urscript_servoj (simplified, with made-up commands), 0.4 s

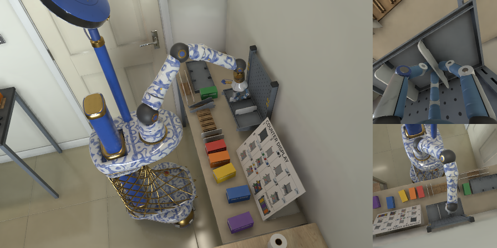R joints -35 46 -42 86 37 56 -42, 607 78 968, 10 2 -99, 90 43 10, 15, tips 0 -15 146, 15 9 146, -13 7 146. Torso joints 577. Base. Camera 56 -964 2217, 12 60 -79, 95 -29 -8
servoj([-0.6056, 0.8108, -0.7297, 1.4968, 0.6426, 0.9709, -0.7389])
rq_move(227)
set_thumb([0.000, -0.015, 0.146])
set_index([0.015, 0.009, 0.146])
set_middle([-0.013, 0.007, 0.146])
set_torso([0.577])
set_base([0.000, 0.000, 0.0000])

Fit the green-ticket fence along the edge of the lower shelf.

servoj([-0.6325, 0.7620, -0.7462, 1.5067, 0.6091, 1.0025, -0.7242])
rq_move(219)
set_thumb([0.000, -0.017, 0.147])
set_index([0.016, 0.009, 0.147])
set_middle([-0.015, 0.009, 0.146])
set_base([0.000, 0.000, -0.0001])
